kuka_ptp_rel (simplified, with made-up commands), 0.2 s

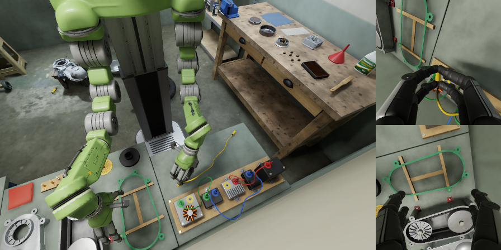R joints 13 23 55 41 118 155 117, 611 -301 160, 7 5 -100, 97 -23 6, 126, tips 18 -74 147, 18 74 147, -18 74 147, -18 -74 147. L joints -18 -4 59 64 55 -114 -8, 571 -41 120, 31 -41 -85, -29 82 -50, 0, tips 18 3 145, 18 -5 145, -18 -8 146, -18 8 146. Torso joints 682. Base. Camera 763 -110 830, -50 24 -83, 40 92 3

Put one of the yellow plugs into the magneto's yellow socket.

L: PTP_REL {A1 -1.71, A2 5.58, A3 -2.81, A4 -2.19, A5 -5.86, A6 -1.79, A7 -9.55}
